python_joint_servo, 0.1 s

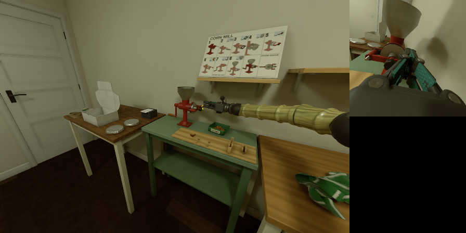R joints 119 35 47 68 49 -39 70, 1050 -164 1049, 54 84 1, 84 -54 -1, 0. Torso joints 396. Camera 143 7 1284, 93 7 -36, 8 -100 0
arm.servo_j([2.068, 0.604, 0.826, 1.181, 0.853, -0.673, 1.217])
arm.gripper.move(0.000)
torso.move(0.396)

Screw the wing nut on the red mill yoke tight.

arm.servo_j([2.060, 0.583, 0.829, 1.153, 0.852, -0.675, 1.214])
